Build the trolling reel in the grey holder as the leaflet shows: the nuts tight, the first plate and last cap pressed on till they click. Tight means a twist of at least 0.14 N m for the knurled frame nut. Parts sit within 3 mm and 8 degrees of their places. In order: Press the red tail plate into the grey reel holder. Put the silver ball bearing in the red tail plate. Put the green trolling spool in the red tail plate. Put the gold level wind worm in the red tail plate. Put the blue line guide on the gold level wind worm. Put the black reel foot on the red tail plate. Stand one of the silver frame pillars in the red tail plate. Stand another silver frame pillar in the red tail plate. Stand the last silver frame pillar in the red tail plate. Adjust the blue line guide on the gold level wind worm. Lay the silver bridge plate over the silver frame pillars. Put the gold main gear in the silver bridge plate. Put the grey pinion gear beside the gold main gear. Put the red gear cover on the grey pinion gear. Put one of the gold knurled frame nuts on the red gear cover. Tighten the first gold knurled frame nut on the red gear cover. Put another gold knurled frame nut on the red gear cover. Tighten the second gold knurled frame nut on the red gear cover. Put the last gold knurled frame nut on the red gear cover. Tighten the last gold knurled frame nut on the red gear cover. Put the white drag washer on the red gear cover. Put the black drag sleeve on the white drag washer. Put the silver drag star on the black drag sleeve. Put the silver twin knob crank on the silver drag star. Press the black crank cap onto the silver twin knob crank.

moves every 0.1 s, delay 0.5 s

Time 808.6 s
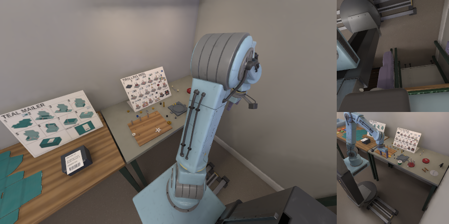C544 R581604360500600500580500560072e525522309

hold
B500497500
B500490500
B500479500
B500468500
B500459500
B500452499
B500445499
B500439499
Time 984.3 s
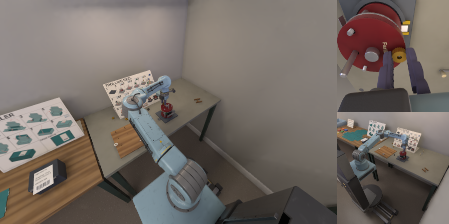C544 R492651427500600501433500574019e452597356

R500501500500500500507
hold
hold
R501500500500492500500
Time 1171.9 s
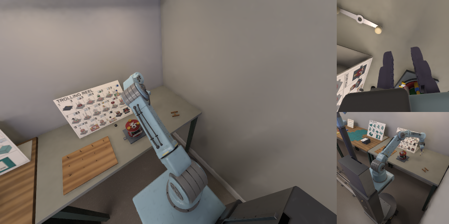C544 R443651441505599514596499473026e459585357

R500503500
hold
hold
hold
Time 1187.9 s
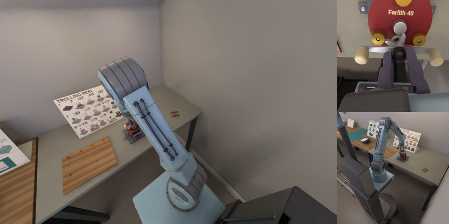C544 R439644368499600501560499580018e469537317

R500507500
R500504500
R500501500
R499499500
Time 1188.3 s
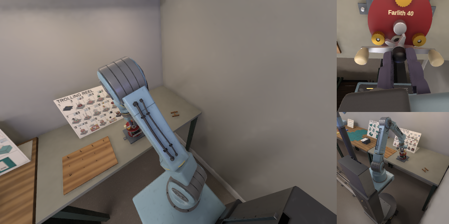C544 R439644368500600502560499580019e468537317

R499498500
hold
hold
R500499500
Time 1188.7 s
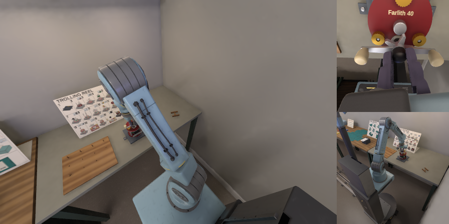C544 R439644368500600501560499580018e469537317

R500500500500500500510
R500500500500500500506
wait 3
R499500500
R499497499
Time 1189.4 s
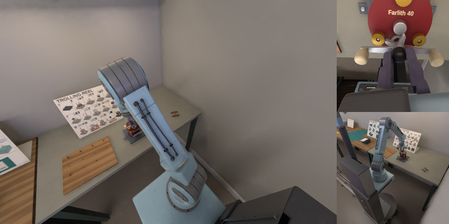C544 R439644368500600501560499580021e469537317

R499489499
R501478499
R506468501
R513462502500500500521
R525463504
R536469505
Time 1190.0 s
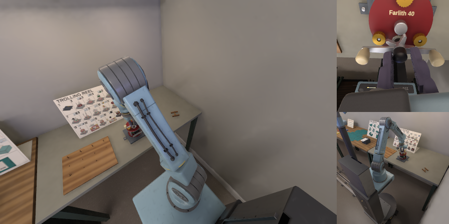C544 R439643368500600501560499580025e470536315

R543479507
R547486507
R543496506
R536503505
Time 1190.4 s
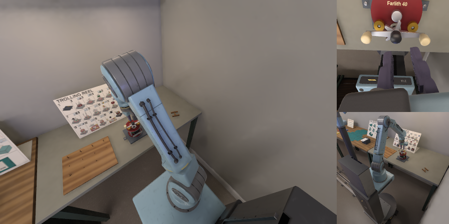C544 R443629368500600501560499580032e479529310

R525509504
R514510502
R505507501
R501502500
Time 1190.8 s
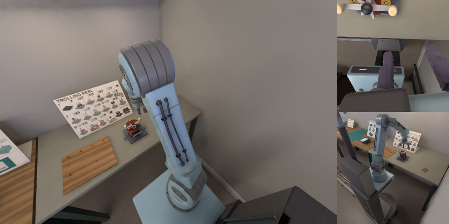C544 R462620371499600501560500580046e491525308

hold
hold
hold
hold
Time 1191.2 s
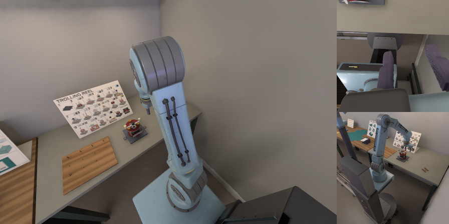C544 R471624372500600501560500580046e492525309

hold
hold
hold
hold
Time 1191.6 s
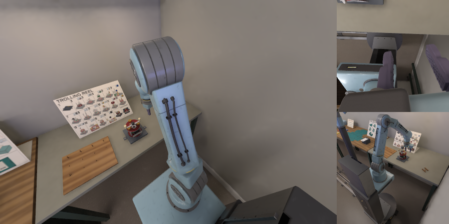C544 R471624372500600501560500580046e492525309

hold
hold
hold
hold
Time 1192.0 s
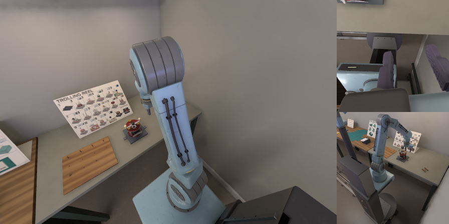C544 R471624372500600501560500580046e492525309

done
